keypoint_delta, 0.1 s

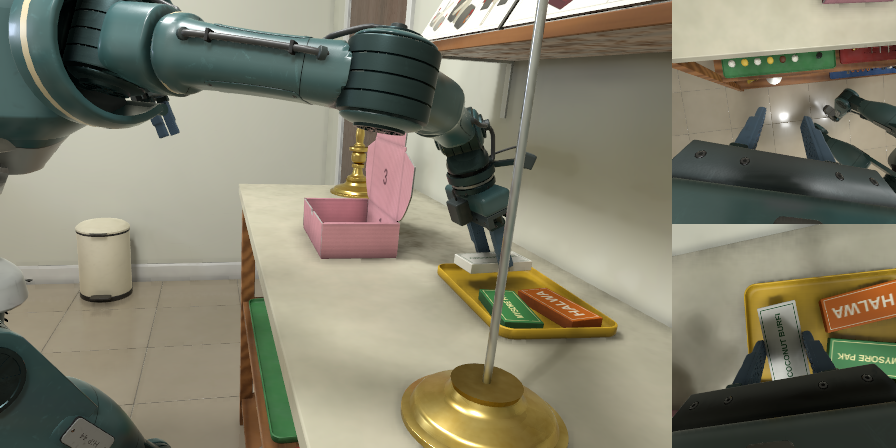R 264 243 790, 40 91 13, 30 0 -95, 51. L -363 116 1164, 38 92 -2, -10 2 -100, 49. Base. Camera 1096, 1 25 97, 100 -6 0

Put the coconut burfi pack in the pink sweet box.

R454483471473501513503501537 L500500500 B500500500
